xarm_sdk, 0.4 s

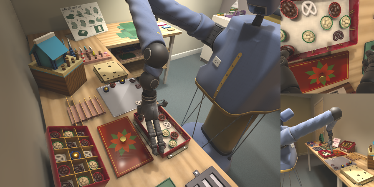R 651 190 53, 1 20 -98, 3 98 20, 152, tips 0 -118 156, 15 119 160, -15 118 161. Base. Camera 855 598 674, -27 -71 -65, -95 31 5
arm.set_servo_cartesian([651.2, 189.5, 53.1, 168.2, 0.1, 178.4])
arm.set_gripper_position(850)
arm.move_thumb(0.0, -118.5, 156.5)
arm.move_index(15.2, 118.6, 160.0)
arm.move_middle(-15.2, 118.0, 160.5)
base.move(0.0, 0.0, 0.0)

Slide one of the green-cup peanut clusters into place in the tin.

arm.set_servo_cartesian([630.9, 219.3, 65.9, 168.1, 0.1, 178.4])
arm.move_thumb(0.0, -118.4, 156.2)
arm.move_index(15.2, 118.6, 160.6)
arm.move_middle(-15.2, 118.4, 160.3)
